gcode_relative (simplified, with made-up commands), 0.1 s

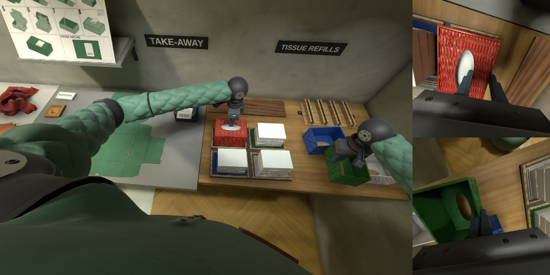R 604 -396 125, 0 0 -100, -13 99 0, 2. L 685 70 106, -1 0 -100, 97 25 -1, 36. Base. Camera 127 17 826, 51 16 -85, 30 -95 0

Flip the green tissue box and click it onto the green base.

T1 G91 G1 X0.4 Y-0.4 Z13.4 A0.0 B0.0 C0.0 S0.4
T2 G91 G1 X0.0 Y0.2 Z-2.6 A0.0 B0.0 C0.0 S19.7
